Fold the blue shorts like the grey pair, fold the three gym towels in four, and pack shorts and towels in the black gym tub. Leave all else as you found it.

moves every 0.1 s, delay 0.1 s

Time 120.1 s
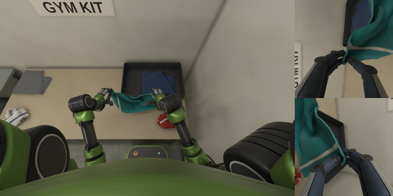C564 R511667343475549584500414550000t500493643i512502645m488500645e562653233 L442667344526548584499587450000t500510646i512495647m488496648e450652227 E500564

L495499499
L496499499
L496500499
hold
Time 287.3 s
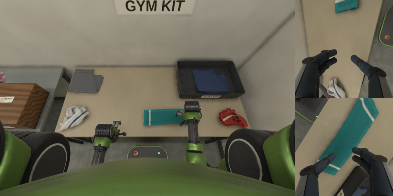C564 R558718323477594526434466567041t500470645i512528647m488528647e552649235 L449713304507582557499557418034t500526645i512475647m488476647e442637203 E500564

R455507512496481494500
R455508511496481494500
R455510510497481494500
R455511510497480494500
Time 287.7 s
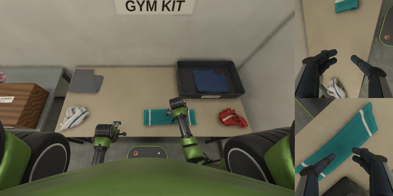C564 R543720327480597516418475551041t500470645i512528647m488528647e556650242 L449713304507582557499557418034t500526645i512475647m488476647e442637203 E500564

R456513509497481494500
R456514509496481494500
R456516507496481494500
R456517507496481494500
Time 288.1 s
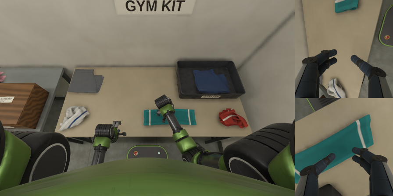C564 R528725330485599508407483531041t500470645i512528647m488528647e554651252 L449713304507582557499557418034t500526645i512475647m488476647e442637203 E500564

R457519505497482494500
R458520505498485494500
R462523503499488494500
R466524503499490494500
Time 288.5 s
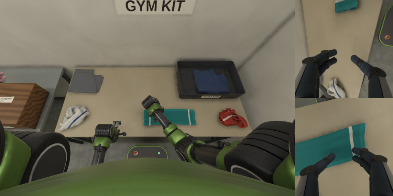C564 R513732332492600502401492512041t500470645i512528647m488528647e547650263 L449713304507582557499557418034t500526645i512475647m488476647e442637203 E500564

R472524501499492495500
R477521501500494496500
R482517500500495497500
R487513500500496498500
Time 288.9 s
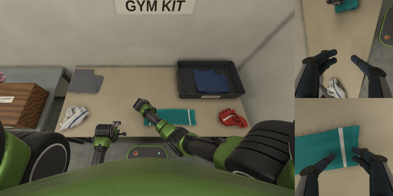C564 R504740333498600500400498503041t500470645i512528647m488528647e538647273 L449713304507582557499557418034t500526645i512475647m488476647e442637203 E500564

R492508500
hold
R500500499500500500500
hold
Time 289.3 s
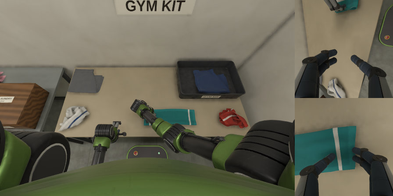C564 R501743333500600500400500500041t500470645i512528647m488528647e533645276 L449713304507582557499557418034t500526645i512475647m488476647e442637203 E500564

hold
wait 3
R501499498
hold
hold
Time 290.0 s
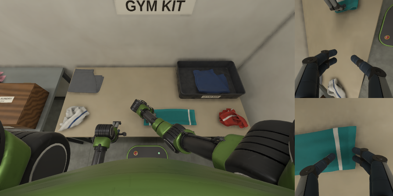C564 R501743333500600500400500500041t500470645i512528647m488528647e533645276 L449713304507582557499557418034t500526645i512475647m488476647e442637203 E500564

hold
R501505500
R501510500
R501514501
R501514501
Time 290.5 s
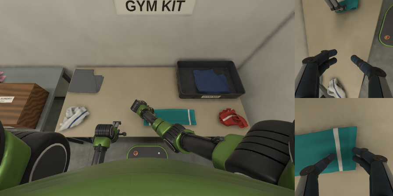C564 R501744333500600500400500500041t500470645i512528647m488528647e532645277 L449713304507582557499557418034t500526645i512475647m488476647e442637203 E500564

hold
R501505500
hold
hold
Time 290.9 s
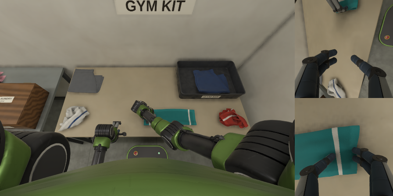C564 R501748333500600500400500500040t500470645i512528646m488528646e531643279 L449713304507582557499557418034t500526645i512475647m488476647e442637203 E500564

Rm500501500
Rt500504500i500496500m500496500
Rt500505500
Ri500495500
Rt500505500i500496500m500496500
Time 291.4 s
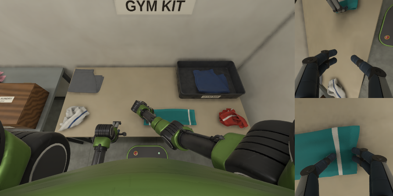C564 R501748334500600500400500500038t500472645i512527646m488527646e530643280 L449713304507582557499557418034t500526645i512475647m488476647e442637203 E500564

Rt500505500i500496500m500496500
Ri500496500m500496500
Rt500505500i500496500m500496500
Rt500505500i500496500m500496500
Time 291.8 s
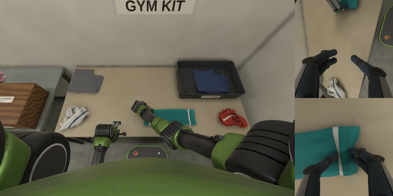C564 R501748334500600500400500500028t500477645i512522646m488522646e530643280 L449713304507582557499557418034t500526645i512475647m488476647e442637203 E500564

Ri500496500m500496500
R501502498t500505500i500496500m500496500
Rt500505500i500496500
Rt500505500i500496501m500496501
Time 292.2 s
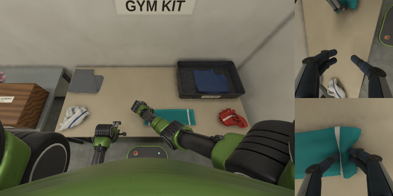C564 R501748334500600500400500500019t500482645i512518646m488518646e530643280 L449713304507582557499557418034t500526645i512475647m488476647e442637203 E500564

Rt500505500
Rt500505500i500496500m500496500
R501502499t500506500i500494500m500495500
Rt500501500m500494500
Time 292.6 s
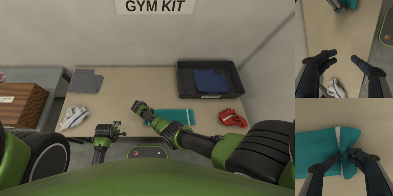C564 R501748334500600500400500500012t500486646i512515647m488515647e530643280 L449713304507582557499557418034t500526645i512475647m488476647e442637203 E500564

R501501499i500494499
Rt500501499i500498499m500493499
Rm500493499
Rm500493499
Rt500507497i500495498m500494497
R502502498t500519491i500486494m500485493
Rt500529483i500477489m500477488
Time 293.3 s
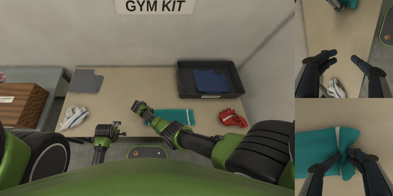C564 R501747334500600500400500500010t500485646i512513647m488511648e530643280 L449713304507582557499557418034t500526645i512475647m488476647e442637203 E500564

Rt500531481i500476488m500475486
Rm500475487
Rt500528483
hold
hold
R501502499
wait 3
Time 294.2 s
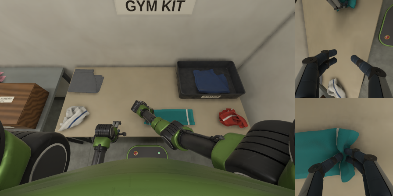C564 R501748334500600500400500500002t500490643i512509645m488510646e530643280 L449713304507582557499557418034t500526645i512475647m488476647e442637203 E500564

hold
R503499498
R505497498500500501500
R508494498500500502500
R511491498500500503500
R513488498500500503500
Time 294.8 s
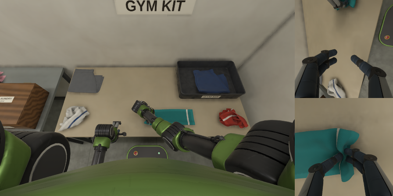C564 R502747333499600500400499500002t500490643i512509645m488510646e533644278 L449713304507582557499557418034t500526645i512475647m488476647e442637203 E500564

R515485499500500504500
R518482499500500505500
R521480499500500506500
R523479499500500506500
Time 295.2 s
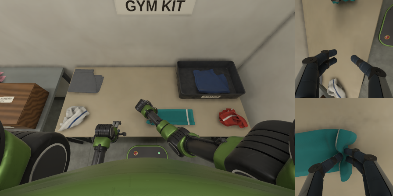C564 R506743333495600500400495500002t500490643i512509645m488510646e539647271 L449713304507582557499557418034t500526645i512475647m488476647e442637203 E500564

R525478499500500507500
R526478499500500507500t500527484
R526478499500500507500
R526479500500500507500
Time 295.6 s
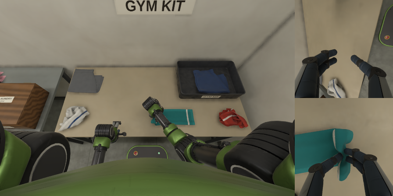C564 R514736333487599500401487500002t500490643i512509645m488510646e548650263 L449713304507582557499557418034t500526645i512475647m488476647e442637203 E500564

R527480500500500507500
R528481499500500508500
R529481499500500508500
R530481499501500508500
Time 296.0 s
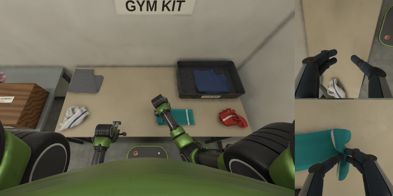C564 R523728333477597500403477500002t500490643i512509645m488510647e553651256 L449713304507582557499557418034t500526645i512475647m488476647e442637203 E500564

R530482499501500507500
R531484500500500507500
R531487500500500507500
R531492500500500508500
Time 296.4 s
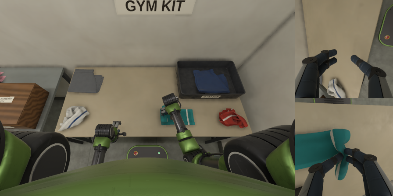C564 R533721333468595500405468500002t500491643i512509645m488510647e555651250 L449713304507582557499557418034t500526645i512475647m488476647e442637203 E500564

R531497499500500508500
R531502499500500508500
R532506500500500507500
R532510500500500507500
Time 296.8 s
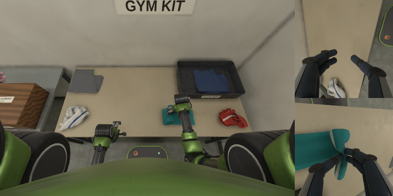C564 R544720333459591500409459500002t500491643i512509646m488511647e554651248 L449713304507582557499557418034t500526645i512475647m488476647e442637203 E500564

R532513500500500507500
R532515499500500507500
R531516499500500507500
R530516499501501506500
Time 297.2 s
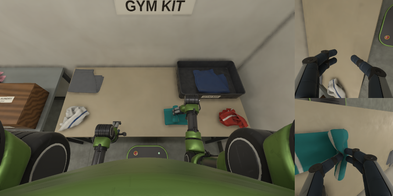C564 R555724333451587500413451500002t500491643i512509646m488511647e554651250 L449713304507582557499557418034t500526645i512475647m488476647e442637203 E500564

R529516500501500506500
R527516500500500505500
R525516500500500504500
R522515500500500503500
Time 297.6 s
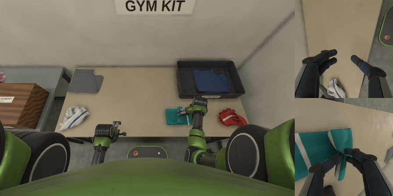C564 R565729333444583500417444500002t500491643i512510646m488511647e555651254 L449713304507582557499557418034t500526645i512475647m488476647e442637203 E500564

R520515499500500503500
R517512499
R514511499500500502500
R510508499
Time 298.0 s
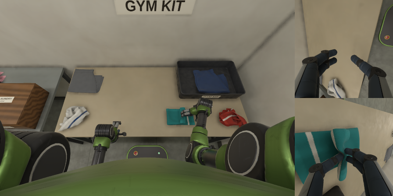C564 R572734333440580500420440500002t500491642i512510646m488511647e557650259 L449713304507582557499557418034t500526645i512475647m488476647e442637203 E500564

R508507499500500501500
hold
hold
hold
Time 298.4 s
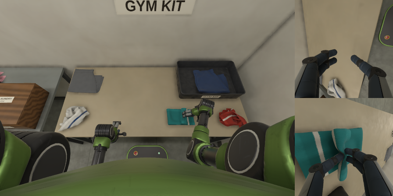C564 R575737333439579500421439500002t500491642i512510646m488511647e559650261 L449713304507582557499557418034t500526645i512475647m488476647e442637203 E500564

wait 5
R503502500
R507505500500501501500
R512508501
R515509500
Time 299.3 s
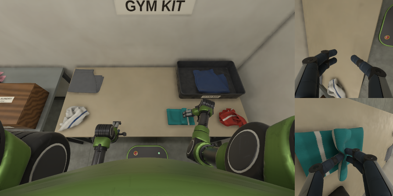C564 R576738333439579500421439500002t500491642i512510646m488511647e560650262 L449713304507582557499557418034t500526645i512475647m488476647e442637203 E500564

R517510500
R517509500
R515508500
R513506499
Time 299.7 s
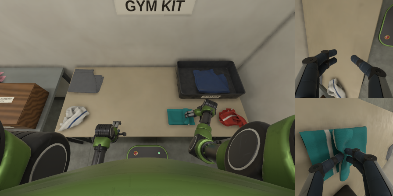C564 R581741333438579500421438501002t500492642i512510646m488511647e562649266 L449713304507582557499557418034t500526645i512475647m488476647e442637203 E500564

R508503499
hold
hold
hold
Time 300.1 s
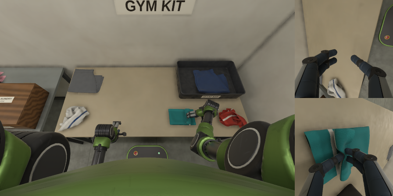C564 R585743333438579500421438501002t500492642i512510646m488511647e564649268 L449713304507582557499557418034t500526645i512475647m488476647e442637203 E500564

Ri500478488
R500500499t500516492i500487493m500483491
R500500499500500501500t500497500i500503498m500501497
Rt500483503i500515500m500514499
Rt500480503i500517500m500515499
Rt500480502i500515501m500515500
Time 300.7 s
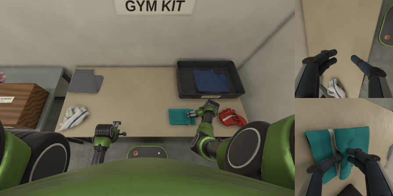C564 R585743333438578500422438501017t500483644i512517645m488518646e565649268 L449713304507582557499557418034t500526645i512475647m488476647e442637203 E500564

Rt500492501i500507501m500507501
Rt500499500i500501500m500502500
Ri500499500
Ri500499500m500499500
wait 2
R505499500501500499500
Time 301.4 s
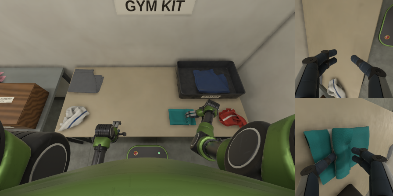C564 R585743333438578500422438501037t500472645i512527646m488527646e565649268 L449713304507582557499557418034t500526645i512475647m488476647e442637203 E500564

R512498500501500498500
R521497500501500497500
R527495500500499495500
R530493499500499492500
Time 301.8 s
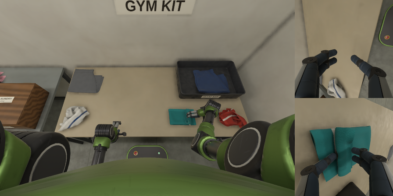C564 R588743333439579501421439500037t500473645i512527646m488527646e566648269 L449713304507582557499557418034t500526645i512475647m488476647e442637203 E500564

R529490499500500489500
R525487499500500487500
R521485499500500486500
R515484499500500486500
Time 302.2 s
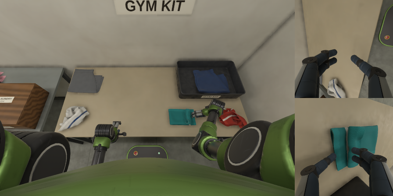C564 R598740333448586501414448500037t500473645i512527646m488527646e566648269 L449713304507582557499557418034t500526645i512475647m488476647e442637203 E500564

R511483499500500486500
R507482500500500486500
R505481500500500486500
R503483500500500489500
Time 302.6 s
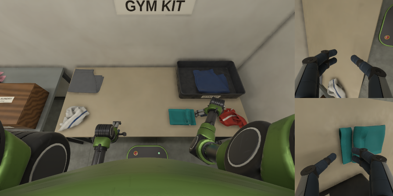C564 R604735333463593500407463500037t500473645i512527646m488527646e563649265 L449713304507582557499557418034t500526645i512475647m488476647e442637203 E500564

R501487499500500492500
R500493499500500495500
R499497499
hold
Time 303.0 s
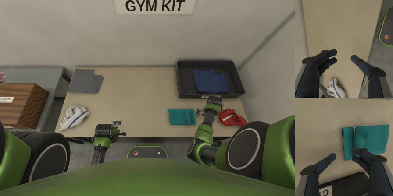C564 R605730333473596500404473500037t500473645i512527646m488527646e560650261 L449713304507582557499557418034t500526645i512475647m488476647e442637203 E500564

hold
R496499498500500498500t500495500i500505500m500504500
R492498497500500496500t500492500i500508500m500508500
R485498495500500492500m500507500
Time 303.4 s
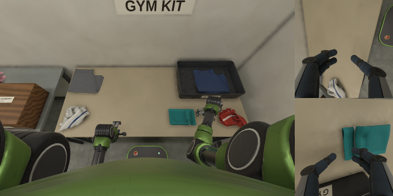C564 R605730333475597500403475500037t500472645i512527646m488527646e559650261 L449713304507582557499557418034t500526645i512475647m488476647e442637203 E500564

R479498494500500488500
R475498494500500485500
R473498494500500484500
R473498495500500484500
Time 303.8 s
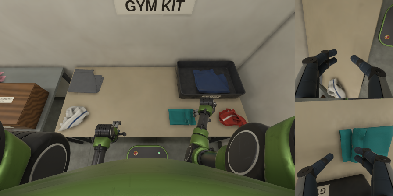C564 R599729332487599500401487500052t500465645i512534646m488534646e555651255 L449713304507582557499557418034t500526645i512475647m488476647e442637203 E500564

R473499496500500484500
R472502497500500484500
R470505499500500484500
R469511499500500484500
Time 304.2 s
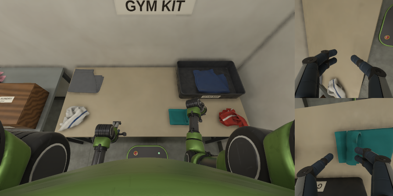C564 R590729331507600500400507500052t500465645i512534646m488534646e554651249 L449713304507582557499557418034t500526645i512475647m488476647e442637203 E500564

R470515500500500485500
R477521500500500486500
R486523500500500488500
R494523500500500491500
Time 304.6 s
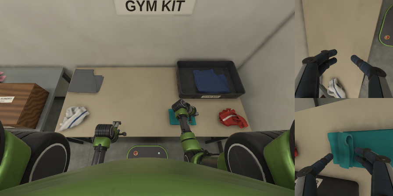C564 R580734330526597500403526500052t500465645i512534646m488534646e554651251 L449713304507582557499557418034t500526645i512475647m488476647e442637203 E500564

R498521499500500495500
hold
R500507499
hold
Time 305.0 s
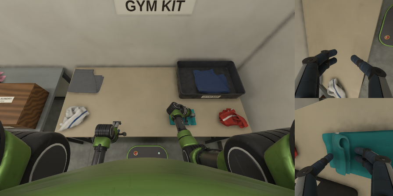C564 R579741330534594500406534500052t500465645i512534646m488534646e554651257 L449713304507582557499557418034t500526645i512475647m488476647e442637203 E500564

hold
hold
R502500500
R505500500
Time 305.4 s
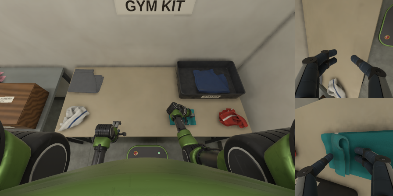C564 R579742331534594500406534500052t500465645i512534646m488534646e553651257 L449713304507582557499557418034t500526645i512475647m488476647e442637203 E500564

R508500499
R510500499500500499500
R513500499
R515499499
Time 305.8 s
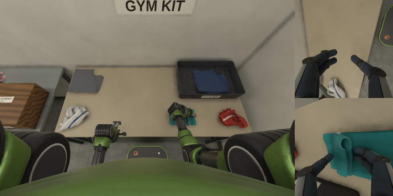C564 R581742330534594500406534500052t500465645i512534646m488534646e554651257 L449713304507582557499557418034t500526645i512475647m488476647e442637203 E500564

R517497499
R517494499
R517491500
R517489500501500500500
